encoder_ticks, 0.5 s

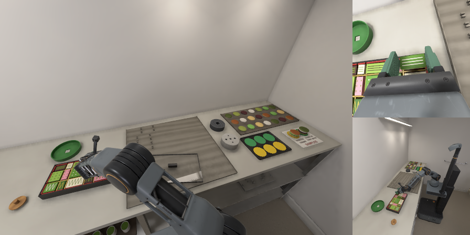R joints -46 50 80 -86 39 -63, 594 386 85, 85 -3 -53, -4 -100 -1, 59. Torso joints 489. Base. Head -18 37. Camera 23 140 681, 76 -25 -60, -31 -95 0
1522,2619,2961,1065,2497,1329,59,489,0,0,2048,1843,2469

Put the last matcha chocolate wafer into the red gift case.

1519,2647,2952,1049,2505,1359,58,489,0,0,2048,1843,2468
